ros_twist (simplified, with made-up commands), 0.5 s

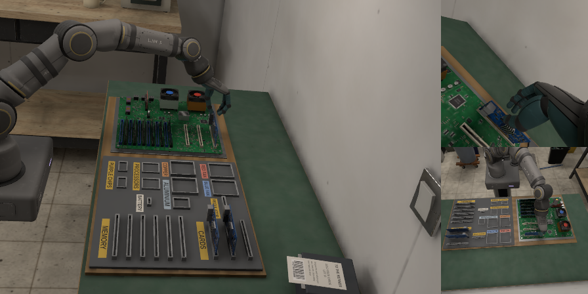R 631 257 104, 0 0 -100, 100 0 0, 11, tips 13 27 104, 20 51 105, 6 51 105. Base. Camera 381 -1149 798, 17 85 -49, 98 -12 13

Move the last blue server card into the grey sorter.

twist: {linear: {x: 0.001, y: -0.003, z: 0.001}, angular: {x: 0.00, y: 0.00, z: 0.00}}
gripper: {position: 0.011}
thumb: {thumb_x: 0.000, thumb_y: 0.000, thumb_z: 0.000}
index: {index_x: 0.000, index_y: 0.000, index_z: 0.000}
middle: {middle_x: 0.000, middle_y: 0.000, middle_z: 0.000}
cmd_vel: {linear: {x: 0.000, y: 0.000}, angular: {z: 0.000}}
